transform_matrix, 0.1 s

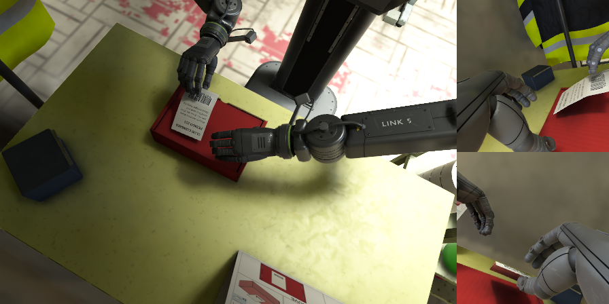R 489 -166 147, 71 29 -64, 69 -12 71, 19, tips 12 22 104, 17 54 105, 3 54 105, -11 54 102, -23 57 92. L 555 -53 151, -6 -52 -85, -67 65 -35, 53, tips 13 -6 104, 18 -72 105, 3 -71 106, -10 -73 102, -23 -74 92. Base. Camera 786 29 730, -33 -11 -94, -51 86 8
right matrix: -0.129 0.693 0.709 0.489 0.948 -0.124 0.294 -0.166 0.291 0.710 -0.641 0.147; gripper: 0.019; thumb: 0.012 0.022 0.104; index: 0.017 0.054 0.105; middle: 0.003 0.054 0.105; ring: -0.011 0.054 0.102; little: -0.023 0.057 0.092
left matrix: -0.738 -0.673 -0.055 0.555 -0.553 0.649 -0.522 -0.053 0.387 -0.355 -0.851 0.151; gripper: 0.053; thumb: 0.013 -0.006 0.104; index: 0.018 -0.072 0.105; middle: 0.003 -0.071 0.106; ring: -0.010 -0.073 0.102; little: -0.023 -0.074 0.092
base: 0.000 0.000 0.000

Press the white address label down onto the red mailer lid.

right matrix: -0.093 0.693 0.715 0.487 0.956 -0.140 0.259 -0.147 0.279 0.707 -0.649 0.138; thumb: 0.012 0.022 0.105
left matrix: -0.752 -0.659 -0.022 0.573 -0.570 0.666 -0.481 -0.083 0.331 -0.349 -0.877 0.140; middle: 0.003 -0.072 0.106; ring: -0.010 -0.072 0.102
